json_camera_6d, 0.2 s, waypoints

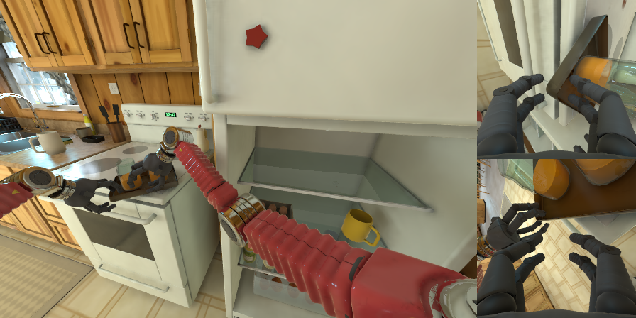R -359 94 595, -68 68 28, 68 43 60, 41, tips 18 -29 147, 18 29 146, -18 29 146, -18 -29 147. L -499 152 629, 21 37 91, 21 -92 33, 40, tips 19 28 146, 18 -28 147, -18 -28 147, -18 28 147. Camera 421, 0 -91 -42
{"right": {"position": [-0.359, 0.094, 0.595], "rotation": [-0.285, -0.594, 0.752, 0.676, 0.431, 0.597], "gripper": 0.041, "thumb": [0.018, -0.029, 0.147], "index": [0.018, 0.029, 0.146], "middle": [-0.018, 0.029, 0.146], "ring": [-0.018, -0.029, 0.147]}, "left": {"position": [-0.499, 0.152, 0.629], "rotation": [-0.957, -0.118, 0.266, 0.206, -0.921, 0.332], "gripper": 0.040, "thumb": [0.019, 0.028, 0.146], "index": [0.018, -0.028, 0.147], "middle": [-0.018, -0.028, 0.147], "ring": [-0.018, 0.028, 0.147]}}

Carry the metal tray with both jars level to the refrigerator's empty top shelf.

{"right": {"position": [-0.359, 0.094, 0.595], "rotation": [-0.285, -0.594, 0.752, 0.676, 0.431, 0.597], "gripper": 0.041, "thumb": [0.018, -0.028, 0.147], "index": [0.018, 0.029, 0.146], "middle": [-0.018, 0.029, 0.146], "ring": [-0.018, -0.029, 0.146]}, "left": {"position": [-0.499, 0.153, 0.629], "rotation": [-0.957, -0.118, 0.266, 0.206, -0.921, 0.332], "gripper": 0.040, "thumb": [0.019, 0.028, 0.146], "index": [0.018, -0.028, 0.147], "middle": [-0.018, -0.028, 0.147], "ring": [-0.018, 0.028, 0.147]}}
